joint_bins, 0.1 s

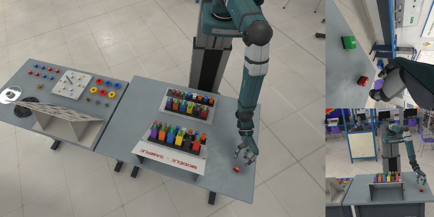R joints -13 80 79 -34 -58, 722 131 82, 57 -39 -73, 57 82 0, 26, tips 15 18 124, 15 75 125, 6 44 75. Torso joints 858. Base. Camera 1026 -186 1044, -51 -10 -86, -11 99 -5

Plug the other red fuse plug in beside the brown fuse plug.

129 135 119 128 126 69 128 128 128 128 128 128 128 128 128 128 128 128 128
